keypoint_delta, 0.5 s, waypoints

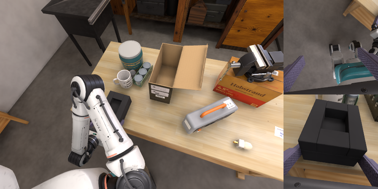R -238 720 223, 27 58 77, 94 0 -33, 125. L -542 360 25, 0 100 0, 90 0 44, 128. Camera 748, -8 89 45, 100 9 0

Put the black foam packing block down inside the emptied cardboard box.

R520289530493479500425578472 L500500500
